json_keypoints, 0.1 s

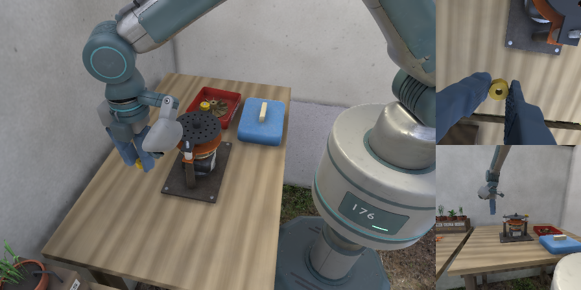R 438 -470 169, -1 5 -100, -18 98 5, 24. Base. Camera 711 -124 620, -61 -38 -69, -52 85 0
{"arm": {"points": [439.2, -475.8, 289.2, 442.5, -491.5, 168.2, 434.4, -448.3, 170.4]}, "base": [0.0, 0.0, 0.000]}

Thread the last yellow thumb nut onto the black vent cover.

{"arm": {"points": [415.4, -468.5, 315.1, 417.5, -470.3, 194.7, 406.1, -453.7, 195.9]}, "base": [-0.1, -0.1, 0.000]}
